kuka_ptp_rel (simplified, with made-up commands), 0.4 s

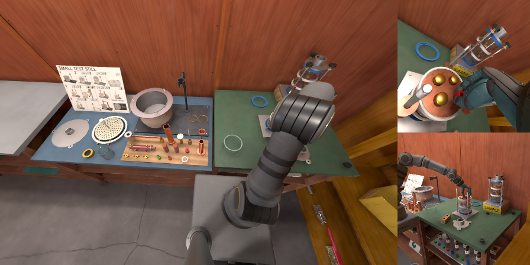R joints 5 25 -38 96 35 30 -29, 494 -290 161, -1 -1 -100, 85 -53 0, 10, tips 13 24 104, 17 46 105, 3 46 106. Torso joints 508. Base. Camera 9 162 667, 54 3 -84, 6 -100 0

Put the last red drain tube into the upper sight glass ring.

PTP_REL {A1 0.33, A2 0.24, A3 0.45, A4 0.24, A5 0.40, A6 -0.51, A7 -0.39}
GRIP(0.0)
SET_thumb({thumb_x -0.2, thumb_y -1.7, thumb_z 0.5})
